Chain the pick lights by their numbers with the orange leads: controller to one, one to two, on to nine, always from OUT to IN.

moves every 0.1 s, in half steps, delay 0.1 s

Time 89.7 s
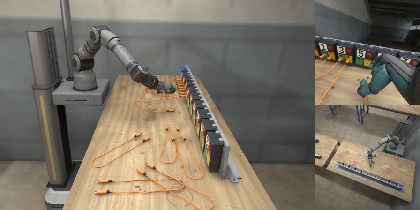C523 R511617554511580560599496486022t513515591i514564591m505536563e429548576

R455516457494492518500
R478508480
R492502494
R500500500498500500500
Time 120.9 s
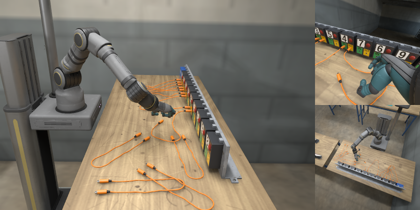C523 R509619498498582557600504499023t514515590i513564591m506537562e431541511

R502502500
R506514500
R512528500
R520546500
R524556500500500498500
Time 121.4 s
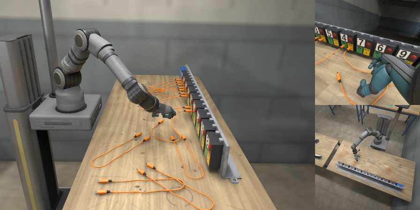C523 R510622498498582557600504499023t514515590i513564591m506537562e433544509

R522554500
R518542500
R510522500
hold
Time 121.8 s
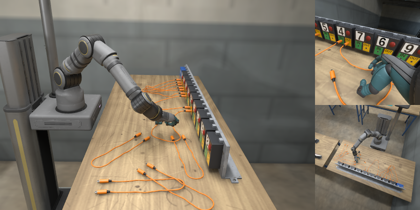C523 R514631498498582558600503499023t514515590i513564591m506537562e436549507

hold
R500500500
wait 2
R496486506500508500500
R490472514500520500500
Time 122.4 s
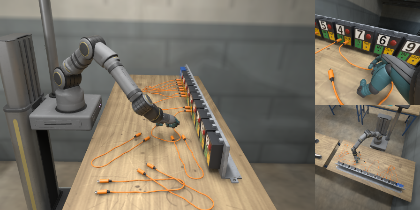C523 R514631498499582557600503498023t514515590i513564591m506537562e436548507

R476468534500542500500
R462478550502562500500
R451494562502572500500
R447508565500570500500
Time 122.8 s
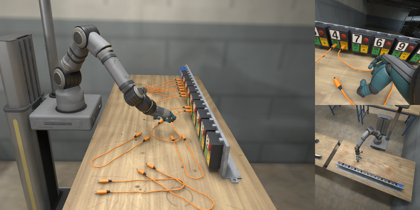C523 R509626506518581555594502466023t514515590i513564591m506537562e426536515

R451522556500554504500
R460532542500532504500
R478526524500516502500
R492514512
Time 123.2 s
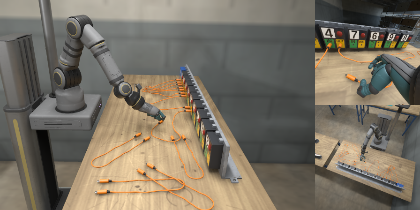C523 R502631514530582549582503444023t514515590i513564591m506537562e421531522

hold
R500500500
hold
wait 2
R506508504t500503500i500496500
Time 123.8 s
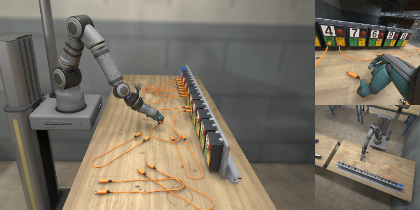C523 R502631515531582548582503443023t514515590i513564591m506537562e421531522

R510516510500498502500t500504500i500495500
R514524514502496502500
R514530518t500503500i500495500
R514534516t500503500i500495500
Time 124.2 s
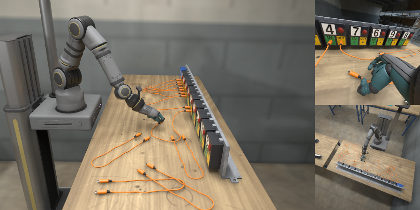C523 R503634516530582549583504444017t514518590i514559591m506537562e425533521

R512534514500498500500
R508530508t501503500i501495500
R502524504t501503500i501495500
Ri501495500
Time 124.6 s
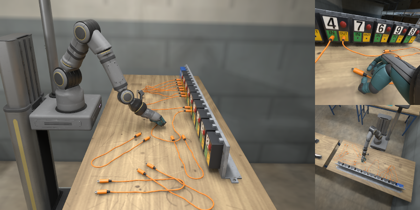C523 R505640519529582550583504445011t514522590i515554591m506537562e429536520

Rt500503500i500495500
Rt500503500
Rt500504500i500496501
Rt500504500i500496501
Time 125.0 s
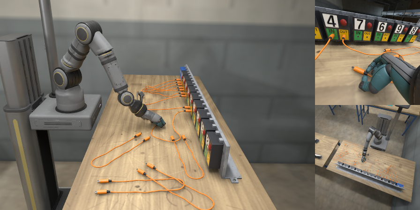C523 R505641519529582550583504445005t515525590i515548591m506537562e430536520

Rt500504500i501496501
Rt500504500i501496500
Rt500499500i500500501
Rt500502499i500498499
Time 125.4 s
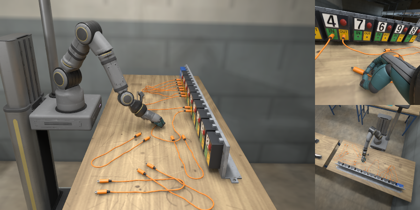C523 R505641519529582550583504445000t515529591i516545592m506537562e430536520

R500500502t500503498i500496498m500500497
R500480500
R502452504500506502500t500504499
R516424520502524504500t500503499i500498499m500500497
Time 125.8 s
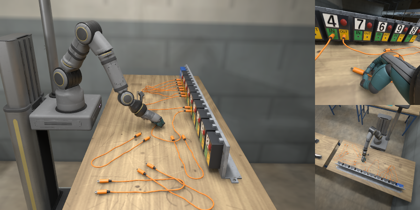C523 R505639519529582550583504445000t515529590i516544591m506537560e427535522

R528416540504538506500
R530440552506540506500
R524472552506532506500e495490576
R518494546506526504500e511502582
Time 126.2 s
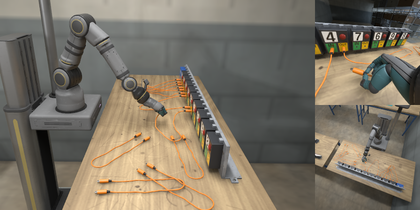C523 R509627525536582545570508429000t515529590i516544592m506537557e422530534

R518498542504524502500e513508592
R518498542504524502500e509512596
R518496544502524502500e505516592
R519498554504528504500
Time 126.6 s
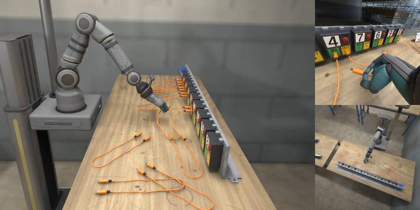C523 R513627533541581542558512420000t515529590i516544592m506537557e424531549

R519498578506540504500
R519498600508552504500
R525496620510562502500
R533498630512570502500
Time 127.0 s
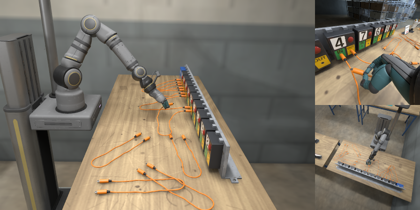C523 R516627546548581534535517408000t515529590i516544592m506537557e422538569

R543508620512562502500
R551518596510548502500i500497499
R553526563506530500500t501504499m500500499
R548526542504518500500i501496498e554542499
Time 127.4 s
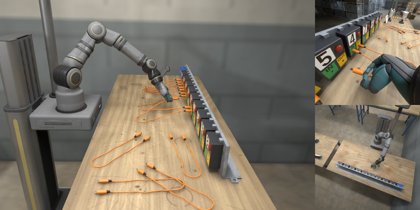C523 R524628566557580520501523403000t515529590i516544592m506537557e429548577

R534520522m500500498e540528494
Rt500503499m500500499
R506502500i500497499
Rm500500501
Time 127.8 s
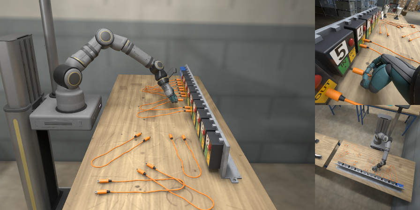C523 R530631570558579517496524403000t515529591i516544592m506537555e434552576

hold
Ri501497498
hold
hold
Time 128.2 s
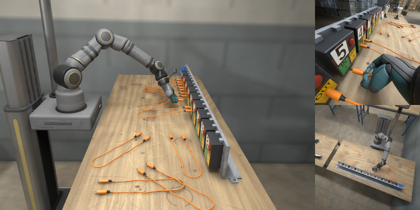C523 R530631570558579518496524403000t514529591i516544592m506537556e433552576

hold
hold
hold
hold
R508498498500506502500
